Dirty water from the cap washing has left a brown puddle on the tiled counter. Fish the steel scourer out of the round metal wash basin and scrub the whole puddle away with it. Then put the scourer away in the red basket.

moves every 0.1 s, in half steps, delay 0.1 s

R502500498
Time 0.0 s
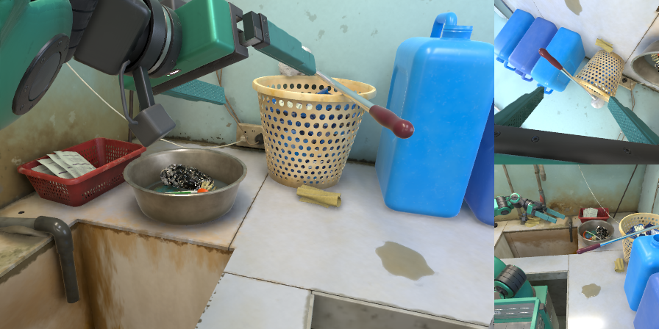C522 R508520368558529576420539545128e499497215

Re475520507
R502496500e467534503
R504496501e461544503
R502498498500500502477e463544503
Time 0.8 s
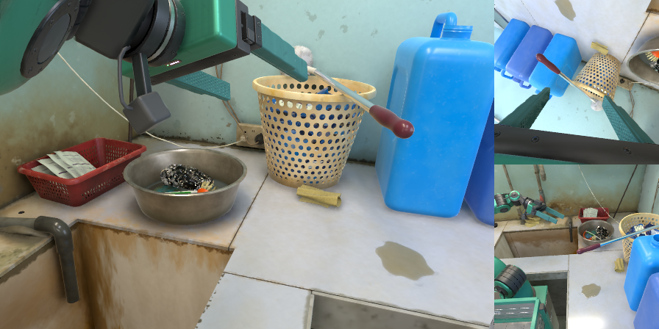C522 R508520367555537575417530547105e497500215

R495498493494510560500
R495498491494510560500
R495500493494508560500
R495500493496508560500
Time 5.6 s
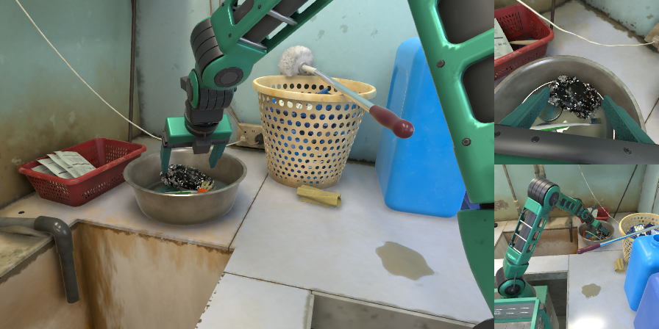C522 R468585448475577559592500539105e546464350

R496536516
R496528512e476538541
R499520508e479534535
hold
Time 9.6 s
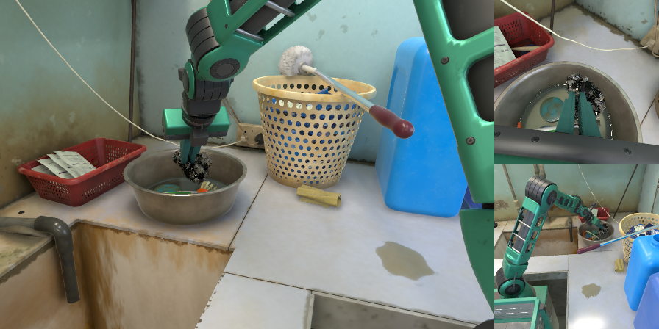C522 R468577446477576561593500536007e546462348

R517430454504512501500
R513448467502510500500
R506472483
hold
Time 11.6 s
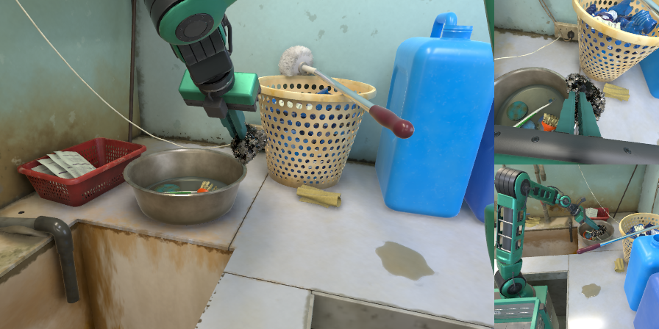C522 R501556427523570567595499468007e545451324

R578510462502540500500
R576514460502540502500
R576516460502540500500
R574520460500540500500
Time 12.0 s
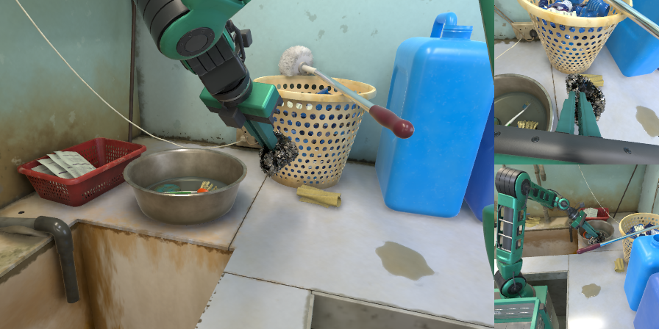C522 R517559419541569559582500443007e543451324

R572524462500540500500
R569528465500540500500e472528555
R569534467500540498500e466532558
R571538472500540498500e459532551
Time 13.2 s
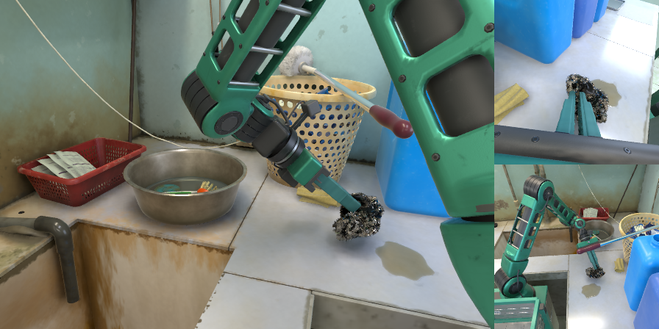C522 R559586404577563510513500401007e532465346

R538540501
R530532502
R522524501
hold
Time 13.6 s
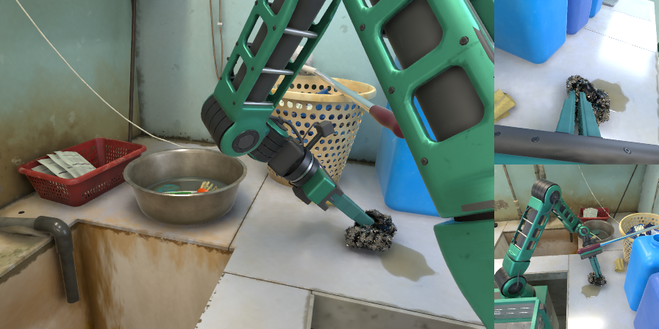C522 R567594405578562508510500401007e532470353

hold
hold
R522502501
R544502504
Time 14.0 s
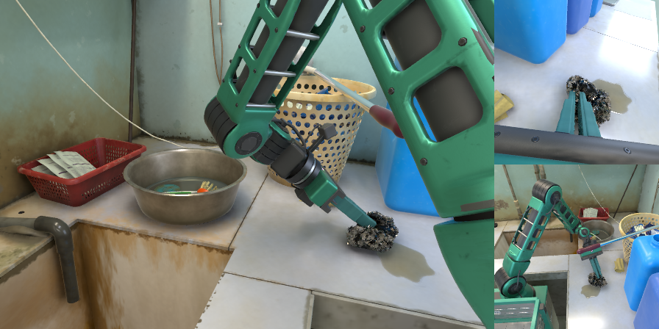C522 R567594405578562508511500401007e533470354

R566502505
R576502503
R578502491
R566500477
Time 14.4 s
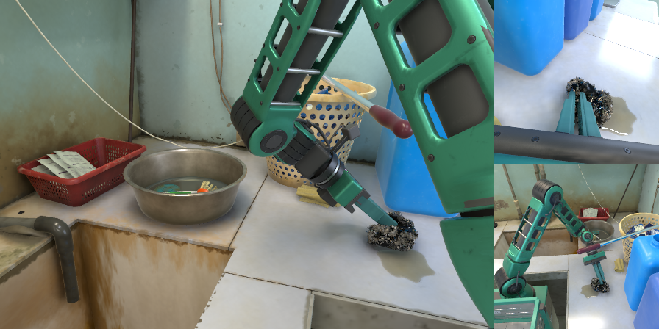C522 R580595406578563508510500401007e538469354

R522500471
R480502471e479508503
R443502478
R427502486
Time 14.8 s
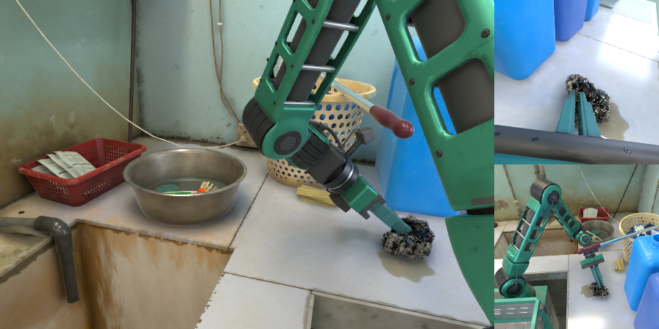C522 R582595400578562508511500401007e541467352

R419502489
R427502486
R456502470
R494500459
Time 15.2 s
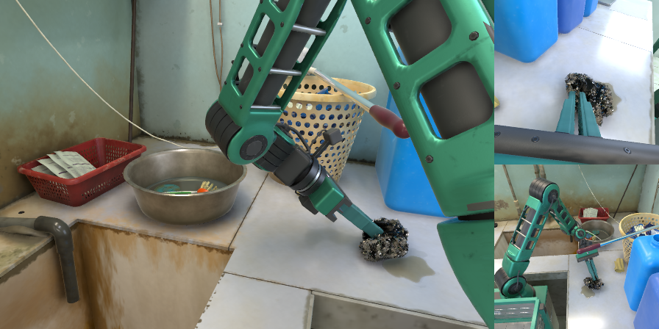C522 R567595398578562508511500401007e533468351

R535498469
R562502490e521500511
R578502503e528504518
R582500503
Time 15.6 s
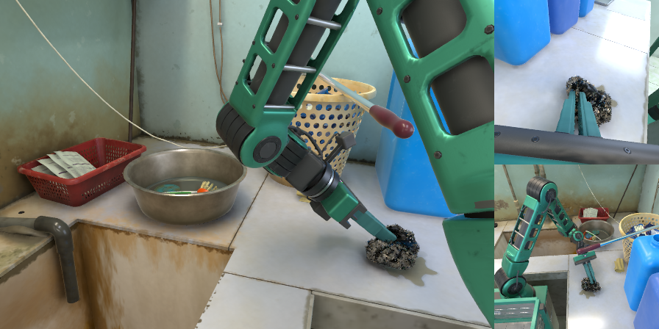C522 R575595393578562508511500401007e536466349

R575500496
R565500485
R524500473
R480500467
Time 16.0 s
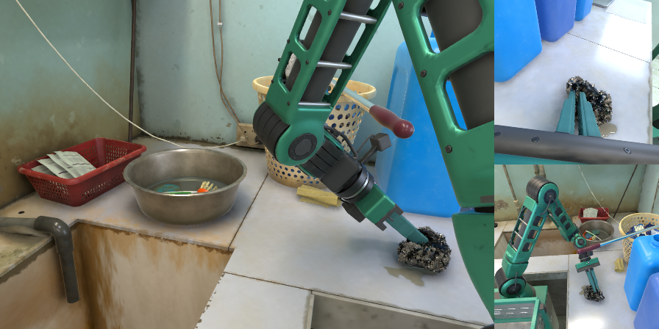C522 R588595392578563508510500401007e543464349

R445502474
R430502482
R421502489e450522511
R421500487
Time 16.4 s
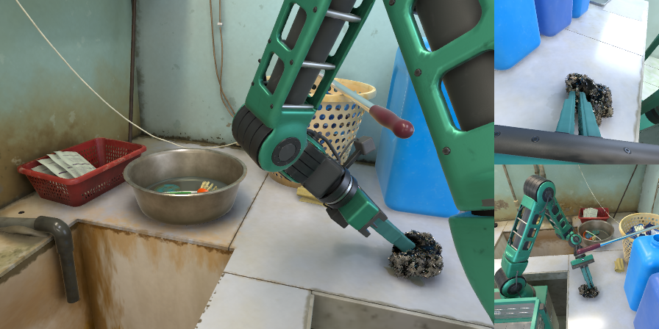C522 R577595387578562508511500401007e539463347

R439500471
R467500459
R511500465
R552500487
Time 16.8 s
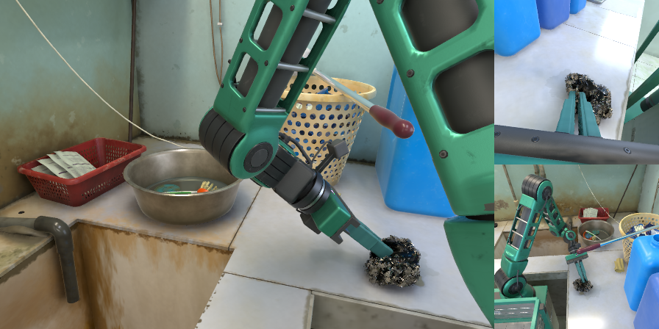C522 R567595381578562509511500401007e533464345

R577500499
R582500503
R582500503
R575500498e524504517
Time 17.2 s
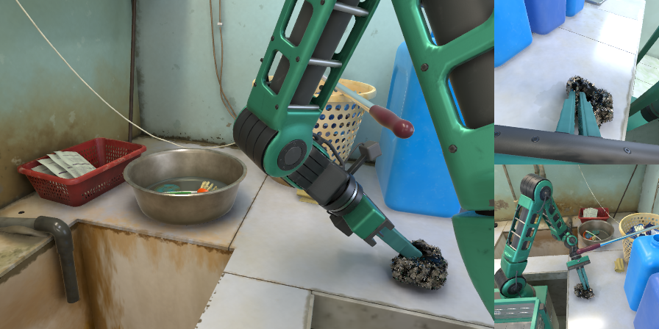C522 R582595381578562508511500401007e539462344

R537500479
R493500461
R455500463
R434500479
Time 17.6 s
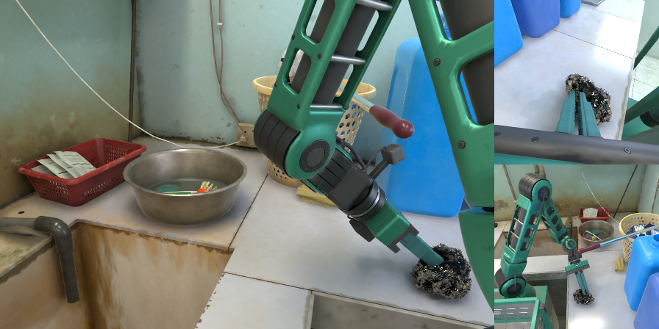C522 R586595376578562508511500401007e543460343

R421502489
R420498493
R415486498
R414470506e460510496
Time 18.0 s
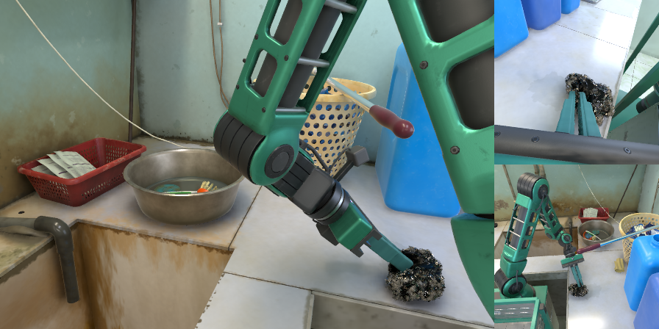C522 R570594374578562508511500401007e535461341

R415454512
R421446517
R431448517
R446458513
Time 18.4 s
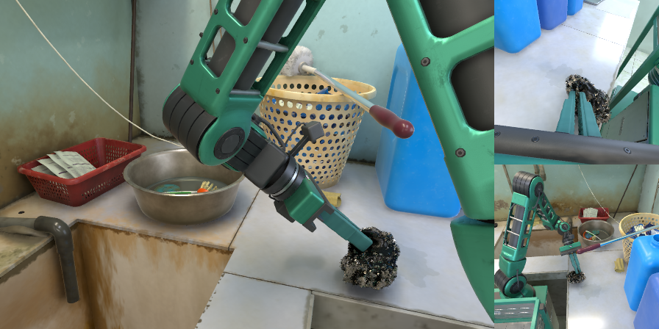C522 R553585377577563508511500401007e531460336

R473476508
hold
hold
R502500498
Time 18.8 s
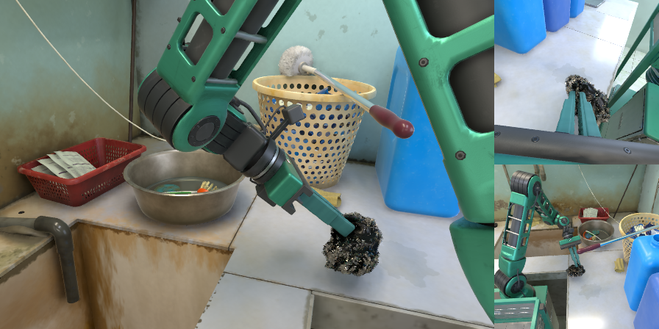C522 R547581378577563508511500401007e529459334

hold
hold
hold
hold
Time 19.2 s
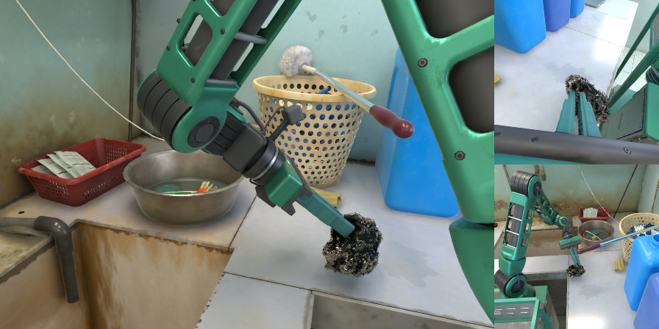C522 R547581378578563508511500401007e528460334

hold
hold
hold
hold
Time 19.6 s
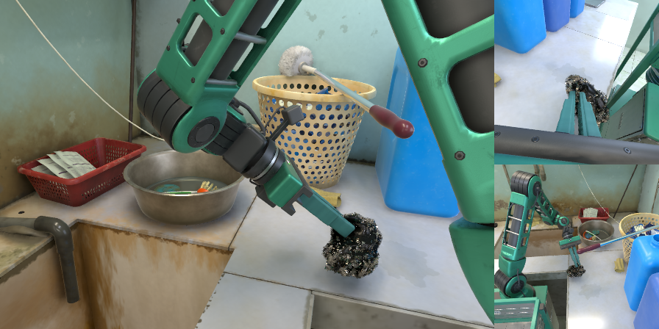C522 R547581378578563508511500401007e528460334

hold
hold
hold
R494490501502492502500
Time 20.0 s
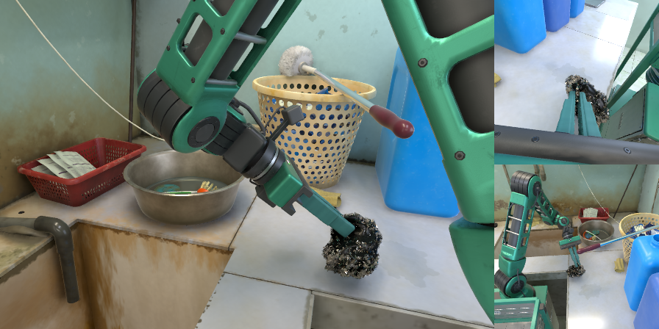C522 R547581378578563508511500401007e528460334

R481478503501482504500
R471468508503472506500
R462462515503466508500
R454456524503462508500
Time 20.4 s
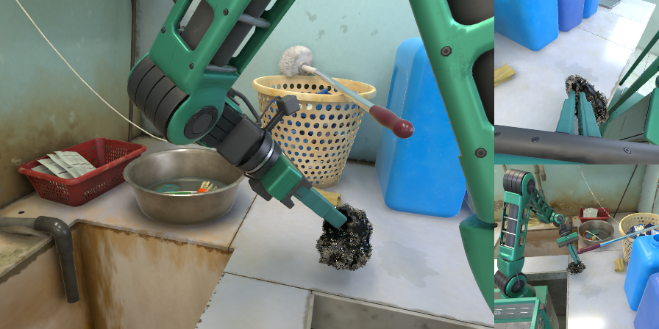C522 R542577380573565520525502403007e531456328

R449454533503462508500
R443454545503464508500
R436452554503462508500
R429454559505462511500
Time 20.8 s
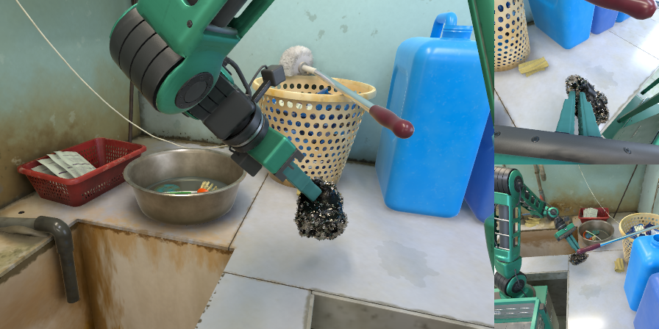C522 R531568387561569539550506413007e536451317

R423454562505462511500
R416456567505464511500e496504512
R412460566504462513500
R411466560504464513500
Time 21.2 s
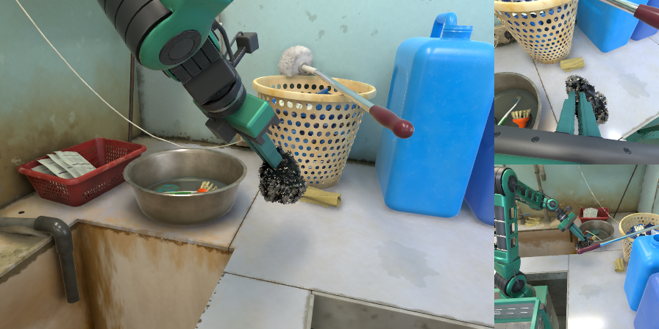C522 R514559400543571555570512430007e540448312

R405466555504462513500
R404474549502464512500
R403474545504462513500
R399480542504462513500
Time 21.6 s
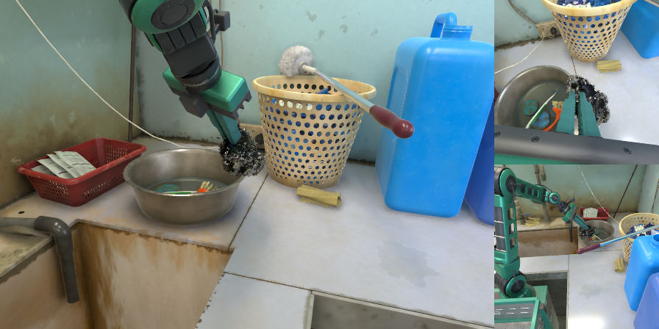C522 R493552412521573565585520450007e542448311

R404482535504462513500
R405486531502462512500
R401488529503462510500
R401492527503462510500e477518549
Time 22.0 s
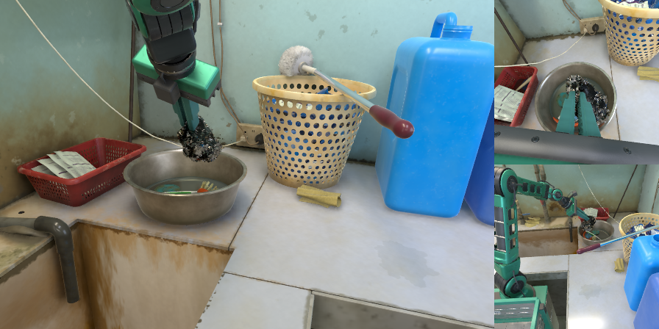C522 R472549419497572569593527475007e543448313

R402494525505462509500e476520555
R404498523505462507500
R400502522503460506500
R404506525503462505500
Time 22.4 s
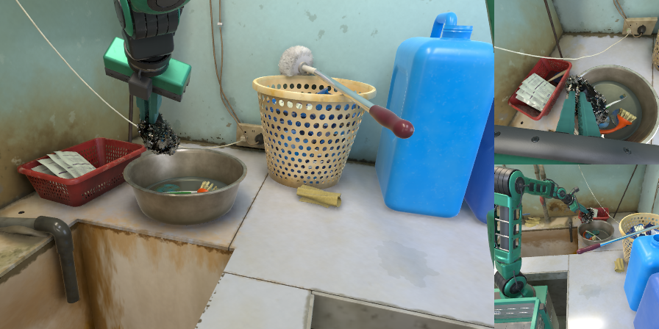C522 R451548424475570567595532502007e541450319

R405510527506462501500
R403520531508462497500
R410524540509464493500
R416534551510466487500
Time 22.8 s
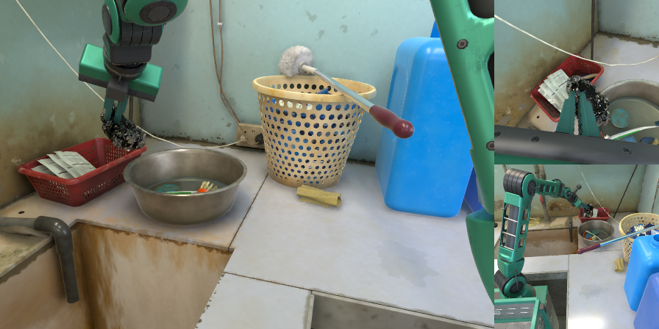C522 R430551430459567561591530528007e536455329

R423540562512468484500
R438546570515476480500
R453548578517482476500
R470546572515488476500
